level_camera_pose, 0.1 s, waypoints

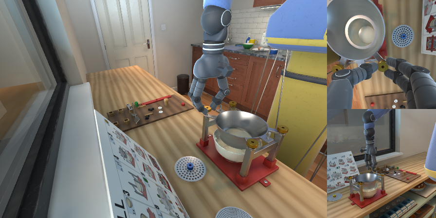R 139 267 477, 0 100 0, -97 0 -25, 15, tips 0 -19 175, 15 19 177, -15 17 177. Base. Camera 455, -3 49 87, 100 6 0
R535567369500600500403500475015t500500500i500500500m500500500 B500500500

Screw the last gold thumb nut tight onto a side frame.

R535568369500600500403500476000t500508497i500494498m500495498 B499500500
